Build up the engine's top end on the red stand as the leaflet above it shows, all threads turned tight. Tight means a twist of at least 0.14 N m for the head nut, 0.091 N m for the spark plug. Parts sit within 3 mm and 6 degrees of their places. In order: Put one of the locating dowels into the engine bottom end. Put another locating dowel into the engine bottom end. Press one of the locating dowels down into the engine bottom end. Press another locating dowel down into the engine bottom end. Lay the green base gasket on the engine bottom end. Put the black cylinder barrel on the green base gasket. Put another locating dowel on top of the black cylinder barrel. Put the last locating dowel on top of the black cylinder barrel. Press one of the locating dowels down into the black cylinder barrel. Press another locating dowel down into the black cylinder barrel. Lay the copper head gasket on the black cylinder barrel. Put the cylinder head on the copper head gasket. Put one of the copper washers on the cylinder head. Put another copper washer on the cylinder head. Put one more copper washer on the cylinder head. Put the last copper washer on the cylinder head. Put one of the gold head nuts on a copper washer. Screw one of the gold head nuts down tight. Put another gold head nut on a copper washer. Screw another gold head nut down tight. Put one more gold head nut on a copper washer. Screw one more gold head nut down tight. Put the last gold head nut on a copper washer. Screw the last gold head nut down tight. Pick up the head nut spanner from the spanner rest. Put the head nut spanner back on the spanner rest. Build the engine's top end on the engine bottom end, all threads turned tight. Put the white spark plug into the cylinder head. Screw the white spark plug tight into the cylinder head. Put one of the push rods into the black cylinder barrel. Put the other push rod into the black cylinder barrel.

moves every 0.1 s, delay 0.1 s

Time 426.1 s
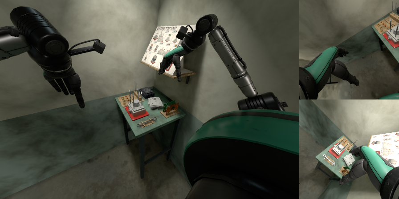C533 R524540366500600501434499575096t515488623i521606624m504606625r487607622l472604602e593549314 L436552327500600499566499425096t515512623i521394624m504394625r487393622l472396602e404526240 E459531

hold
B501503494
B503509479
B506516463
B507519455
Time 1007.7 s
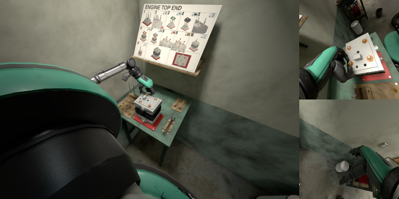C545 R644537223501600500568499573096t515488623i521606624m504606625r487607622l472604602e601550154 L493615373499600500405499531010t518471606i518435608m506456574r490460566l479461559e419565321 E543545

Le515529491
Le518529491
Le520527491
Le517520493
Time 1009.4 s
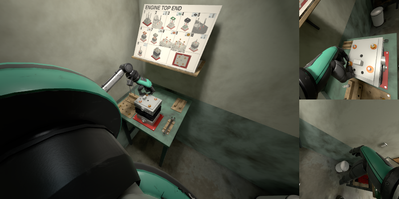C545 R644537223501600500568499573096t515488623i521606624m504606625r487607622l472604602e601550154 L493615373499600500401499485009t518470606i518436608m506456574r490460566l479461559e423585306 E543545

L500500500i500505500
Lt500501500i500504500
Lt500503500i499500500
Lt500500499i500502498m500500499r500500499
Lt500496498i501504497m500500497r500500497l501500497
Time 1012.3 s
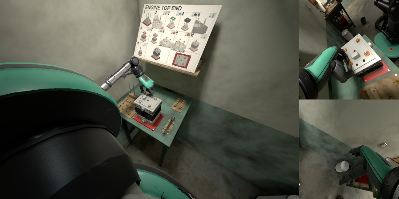C545 R644537223501600500568499573096t515488623i521606624m504606625r487607622l472604602e601550154 L493615373499600500417499556006t518468606i518439609m507455563r491458556l478458551e431577321 E543545

Lt500501500m500500501r499500501l500500501
Li500498499m500501505r499501502l500501501
Lm500500506r500502506l500502503
L500500500500497500500t499500500m500500506r500501504l501502506
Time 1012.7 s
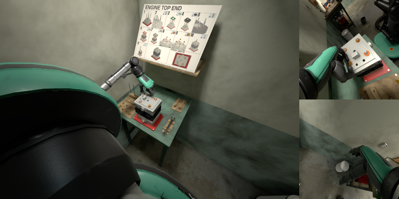C545 R644537223501600500568499573096t515488623i521606624m504606625r487607622l472604602e601550154 L493615373499600500417499556010t518471606i517435608m507456565r490458557l478458552e431577321 E543545

L500500500500490500500m500500506l500501503
L500500500500482500500r500500502l500500502
L499500500500474500500m500501503l500500502e487511482
L499500500500472499500r500500502
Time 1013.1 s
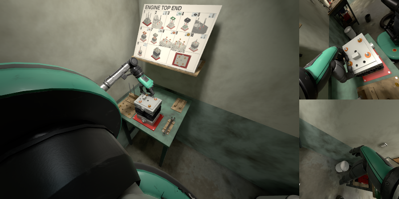C545 R644537223501600500568499573096t515488623i521606624m504606625r487607622l472604602e601550154 L493615373499600500410499544010t517470606i518435608m507456573r490459561l478460556e429578319 E543545

L499500500500476499500r500500502
L499500500500485500500t500495500i500505500r500500503l501501502
hold
Li500505500
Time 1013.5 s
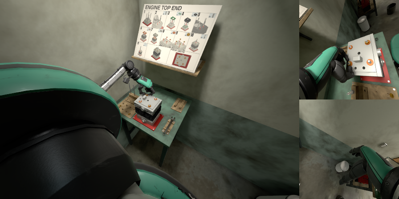C545 R644537223501600500568499573096t515488623i521606624m504606625r487607622l472604602e601550154 L493615373499600500401499513008t517469606i518436608m507457574r490459564l478460558e425582312 E543545

L500500500500500500500i501505500
L500500500t500503500i500501499
Lt501493496i502510494m500500499r500500499l500500499
Lt502482489i504518487m500500497r500500497l500500497
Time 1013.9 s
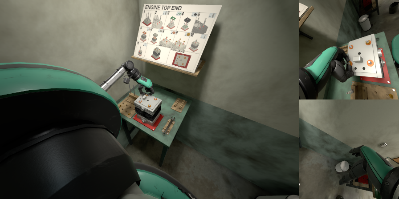C545 R644537223501600500568499573096t515488623i521606624m504606625r487607622l472604602e601550154 L493615373499600500401499512004t517467606i518440608m507457574r490459566l479461559e425582312 E543545

Lt504476485i506524482l501500497
L500499500500503500500m500500497r500500497
L500500499500509500500t503476484i506526481m500500497r500500497l501499497
L500500499500517500500m500500497
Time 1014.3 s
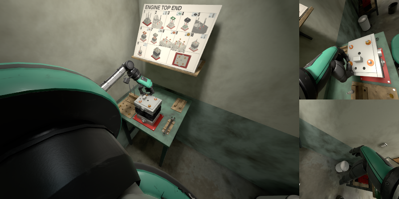C545 R644537223501600500568499573096t515488623i521606624m504606625r487607622l472604602e601550154 L493615373499600500401499515001t518465606i518441608m507457570r490460562l479461556e425582312 E543545

L501500499500522500500t503476483m500500497r500500497l500500498
L502500498500524500500i506526480m500500497l500500498
L502501497500524500500m500500497r500499497l500500498
L501501496500523500500
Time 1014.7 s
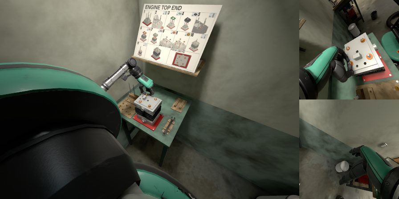C545 R644537223501600500568499573096t515488623i521606624m504606625r487607622l472604602e601550153 L494615373500600500409500542001t520465606i518441609m507457566r490460559l479460553e429579317 E543545

L501501495500521501500i506526479m500499498l500499499
L501501495500519501500r499499499l500499499
L501501495500517501500
L501501494499516500500e505491509
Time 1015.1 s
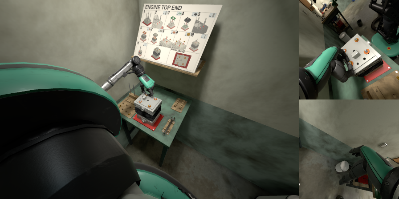C545 R644537223501600500568499573096t515488623i521606624m504606625r487607622l472604602e601550153 L494615373499600500424499565002t520465606i518441609m507456564r490458557l479459552e434577322 E543545

L501501494499515500500m500499499r500499499l500499499e501488510
L501501495500514500500e500487509
L500501495500512500500t501474481i506523481r500499499e502491507
L500501495500511500500e504494505
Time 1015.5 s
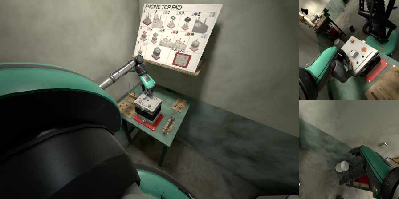C545 R644536223501600500568499573096t515488623i521606624m504606625r487607622l472604602e601550153 L494615372500600500438499578002t520466607i518443608m507455563r490457556l478458551e435572326 E543545

L500501496499511500500e506496505
L500501496500509500500e504497504
Le501498502
hold
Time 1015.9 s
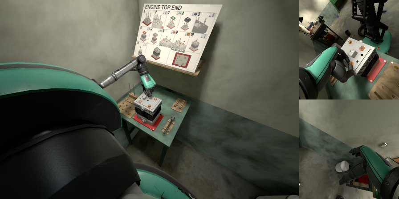C545 R644537223501600500568499573096t515488623i521606624m504606625r487607622l472604602e601550153 L494615372500600500448500585002t520466607i518443608m507455563r490457556l478458551e437570328 E543545

hold
hold
hold
L499501498
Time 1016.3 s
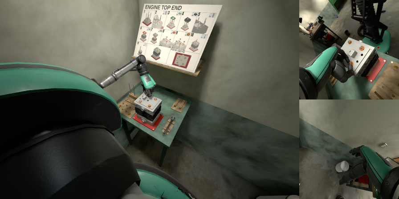C545 R644537223501600500568499573096t515488623i521606624m504606625r487607622l472604602e601550153 L494615372500600500448500585002t520466607i518443608m507455563r490457556l478458551e437570328 E543545

L498502499t500479486i504518487e499497502
L498502500t500492496i502507496
Lt500501500i500500501
Lt500502500i499499500
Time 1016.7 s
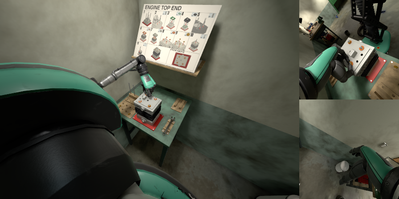C545 R644537223501600500568499573096t515488623i521606624m504606625r487607622l472604602e601550154 L494615373500600500448500586002t519466607i519443608m507455563r490457556l478458551e437569329 E543545

Lt500503500i499498500
Lt500503500i499497500
L499501500t500505500i499493500m500501502r500501501l500501501
Lt499503500i499493500m500501505r500501502
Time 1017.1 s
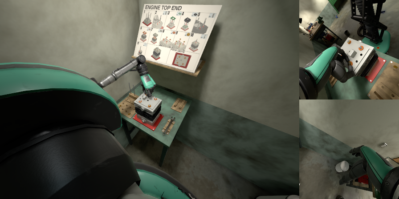C545 R644537223501600500568499573096t515488623i521606624m504606625r487607622l472604602e601550154 L494615372500600500449500586007t519469607i518440608m507455563r490457556l478458551e437569329 E543545

Lt498501500i499494500m500500506r500502506l500501504
Li500499500m500500506r500501504l501501503
L500499500500498500500t499499500i500501500m499500505l501501506
L500499500500489500500m499501505r500502503
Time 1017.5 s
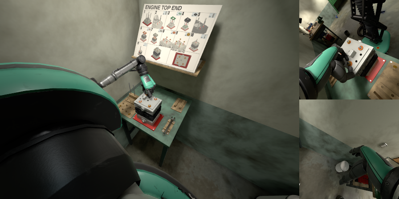C545 R644537223501600500568499573096t515488623i521606624m504606625r487607622l472604602e601550154 L493616372500600500448500586011t518472607i517434608m507456570r490459561l478460554e437569329 E543545

L500500500500477500500r500502503l500501504
L499500501500461500500r500501503l500500502
L498500501500449500500
L497499500500444500500r500499501
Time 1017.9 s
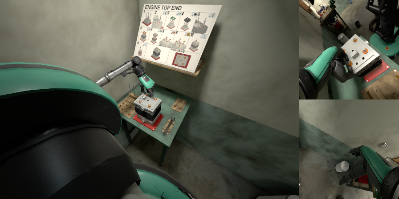C545 R644537223501600500568499573096t515488623i521606624m504606625r487607622l472604602e601550154 L493616373499600500419499559010t517471607i517435608m506457574r490461564l478461559e429569325 E543545

L498499500500445499500r500499501
L500499500500454499500r500499501
L500499500500466499500t500498500i500503500
L500500500500481499500t500495500i501505500r500500501
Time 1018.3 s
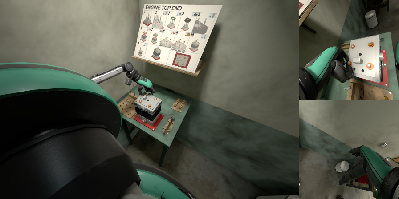C545 R644537223501600500568499573096t515488623i521606624m504606625r487607622l472604602e601550154 L493615373499600499400499492010t517471607i517435608m506457574r490460565l478461559e413565315 E543545

Li501505500
Li501505500
Lt500503499i500503500
Lt501492495i501510495m500500499r500500499l501500499
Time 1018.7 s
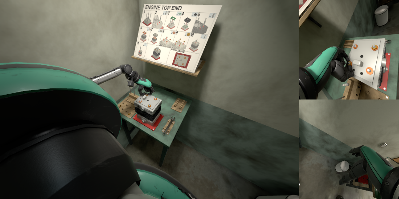C545 R644537223501600500568499573096t515488623i521606624m504606625r487607622l472604602e601550154 L493615373500600499402499481005t517468607i518439609m506457574r490460566l478461559e410565312 E543545

L500500500t503482489i504518487m501500497r500500497l501500497
Lt504476485i506524481
Lt503477485m500500497r500500497l501500497
Lt503475484i506526480m500500497r500500497
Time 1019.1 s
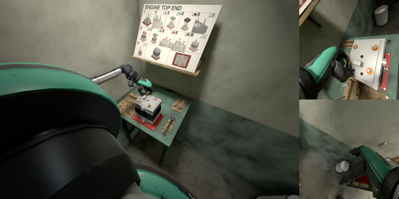C545 R644537223501600500568499573096t515488623i521606624m504606625r487607622l472604602e601550154 L493616373499600499402499482002t518465605i518440609m507457571r490460563l479461557e410565312 E543545

Lm500500497r500500497l500500498
Lm500500497r500500497l500500498
L501501500i506527479m500500497r500500497l500500498
L502501501
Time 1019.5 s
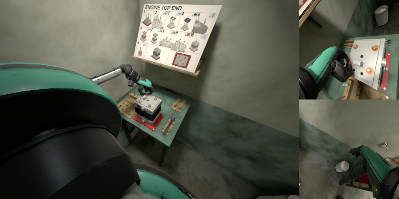C545 R644537223501600500568499573096t515488623i521606624m504606625r487607622l472604602e601550154 L493615373499600499402499482001t518465606i518440609m507457567r490460560l479460554e410565313 E543545

L503501501m500500497r500499498l500499498
hold
L503501501500501501500
L504501501500505501500t503476483m500499499r499499499l500499499
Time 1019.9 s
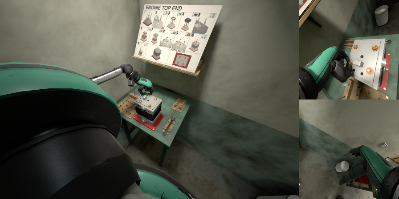C545 R644537223501600500568499573096t515488623i521606624m504606625r487607622l472604602e601550154 L493615373499600499402499482002t518465606i518440609m507457564r491460557l479459552e411565313 E543545

L503501500500510500500
L503501500500512499500
L503501500500512500500m500499499r500498499
L503501499500511500500
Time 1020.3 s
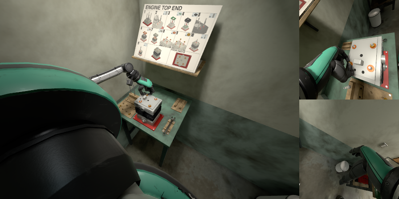C545 R644537223501600500568499573096t515488623i521606624m504606625r487607622l472604602e601550154 L494615373499600500400499494003t519466606i518441609m507456563r490459557l478459551e412565315 E543545

L504501499500510500500
L504501499500509500500
L503501498500508500500
L503501498500508500500
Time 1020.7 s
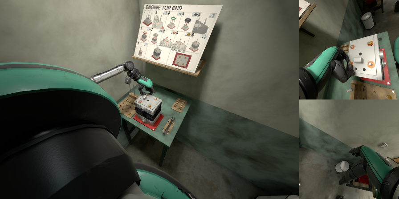C545 R644536223501600500568499573096t515488623i521606624m504606625r487607622l472604602e601550154 L494615373499600500400499507003t521466606i518441609m506455562r490457556l478459551e414565317 E543545

L503501498499508500500
L503501498499507499500
L503501498500506499500
L503501498500506500500
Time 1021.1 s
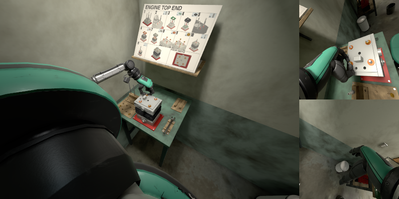C545 R644537223501600500568499573096t515488623i521606624m504606625r487607622l472604602e601550154 L494615373499600500401499516003t521466606i518441609m506455562r490457556l478459551e416565318 E543545

L503501498500506500500
L503502498499505500500
hold
hold
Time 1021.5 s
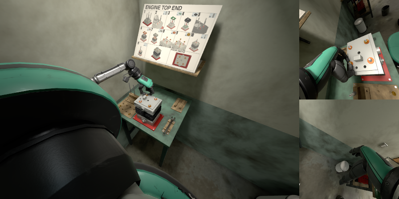C545 R644537223501600500568499573096t515488623i521606624m504606625r487607622l472604602e601550154 L494615373499600500403499523003t522466606i518442609m506455562r490457556l478459551e417566319 E543545

Lt498474481i506525478
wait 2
L501501498
L499502498500501500500t499480487i505520484
Lt499493496i502508495
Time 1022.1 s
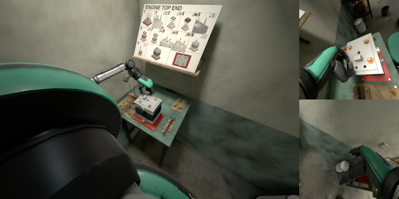C545 R644537223501600500568499573096t515488623i521606624m504606625r487607622l472604602e601550154 L494615373499600500403499523003t522466606i518441609m506455562r490457556l478459551e417566319 E543545

Lt500501500i500499500
Lt500502500
Lt500503500i499498500
L500500500t500503501i499497500
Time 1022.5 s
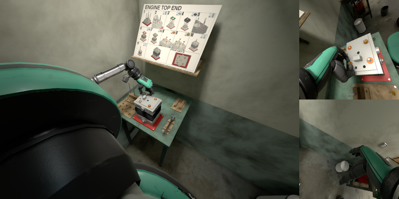C545 R644537223501600500568499573096t515488623i521606624m504606625r487607622l472604602e601550154 L493616373499600500403499523004t522467606i518440609m506455562r490457556l478459551e417565319 E543545

Lt500506502i499493500m500501502r500501501l500501501
Lt497506501i499494499m500501506r500502504l501501504
Lt497501500i500497499r500503505l500501503
Lt497498499i500500499m500500506r500501506l501501506
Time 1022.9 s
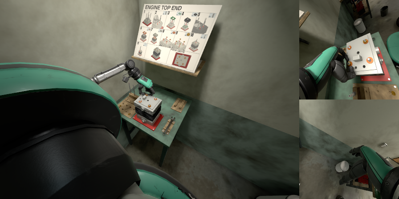C545 R644537223501600500568499573096t515488623i521606624m504606625r487607622l472604602e601550154 L493616373499600500403499524013t520473607i517434608m507456566r490459559l478460554e417566319 E543545

L500500500500498500500m500500506r500501504
L499500500500491500500i500501500l501501504
L499500500500483500500i500501500m500500503r500500502
L499499500500478500500r500500502l500500501
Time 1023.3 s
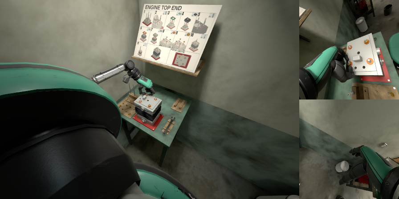C545 R644537223501600500568499573096t515488623i521606624m504606625r487607622l472604602e601550154 L493616373499600499401499516010t518471606i517435608m507456573r490460564l479461559e416565318 E543545

L499499500500479500500t499498500i500503500e486494490
L500499500500486500500t500496500i501505500r500500501
Lt500496500i501505500
Lt500497500i501505500
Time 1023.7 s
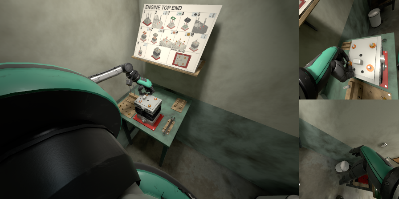C545 R644537223501600500568499573096t515488623i521606624m504606625r487607622l472604602e601550154 L493615373499600499400499491006t518468606i518438608m507456574r490460566l479461560e411563315 E543545

Lt500498500i500505500
Lt500503500i500505500
Li500503500
Lt501490495i502509494m500500499r500499499l500500499
Lt502479489i504518487m500500497r500500497l500500497
